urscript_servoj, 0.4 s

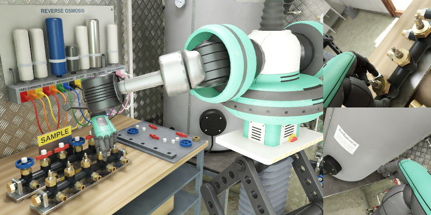R joints 66 118 -15 137 106 -94 58, 264 -355 486, -1 0 -100, 88 -48 -1, 96, tips 15 -12 123, 21 106 124, 4 106 125, -13 107 122, -28 104 102. L joints 67 51 -82 73 90 -110 -161, 410 354 84, 0 0 -100, 100 -9 0, 30, tips 15 -16 124, 15 -78 125, 6 -43 73, -10 -40 63, -21 -39 57. Torso joints 335. Base. Camera -505 753 597, 77 -56 -32, -58 -81 1
servoj([1.1560, 2.0521, -0.2666, 2.3902, 1.8444, -1.6455, 1.0148]) # right
rq_move(0) # right
set_thumb([0.015, -0.012, 0.123]) # right
set_index([0.021, 0.106, 0.124]) # right
set_middle([0.004, 0.106, 0.125]) # right
set_ring([-0.013, 0.107, 0.122]) # right
set_little([-0.028, 0.104, 0.102]) # right
servoj([1.1779, 0.8822, -1.4367, 1.2777, 1.5661, -1.9116, -2.8168]) # left
rq_move(176) # left
set_thumb([0.015, -0.016, 0.124]) # left
set_index([0.015, -0.078, 0.125]) # left
set_middle([0.006, -0.043, 0.073]) # left
set_ring([-0.010, -0.040, 0.063]) # left
set_little([-0.021, -0.039, 0.057]) # left
set_torso([0.335])
set_base([0.000, 0.000, 0.0000])

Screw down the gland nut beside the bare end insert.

servoj([1.1556, 2.0520, -0.2653, 2.3905, 1.8449, -1.6460, 1.0155]) # right
servoj([1.1632, 0.8975, -1.3923, 1.2503, 1.6369, -1.9028, -2.6895]) # left
rq_move(175) # left
set_middle([0.006, -0.044, 0.075]) # left
set_ring([-0.009, -0.040, 0.065]) # left
set_little([-0.021, -0.038, 0.059]) # left
set_base([0.000, 0.000, -0.0002])
